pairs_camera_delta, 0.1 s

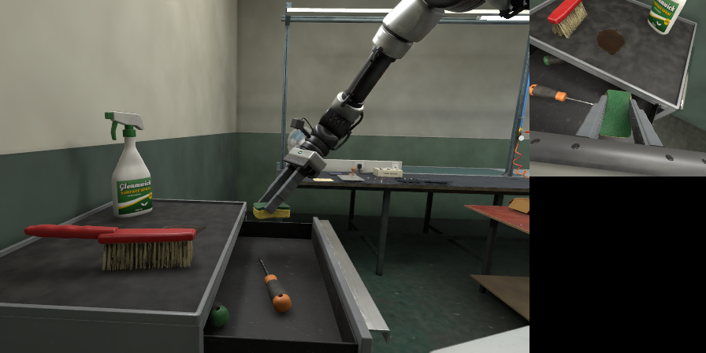R 7 70 705, -65 76 -7, -30 -17 94, 42. Camera 313, 2 -99 -17

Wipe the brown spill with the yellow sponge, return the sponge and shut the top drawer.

position x=-53 y=-22 z=-18 rotation rx=-0.7 ry=+8.9 rz=+1.0 grip=-1
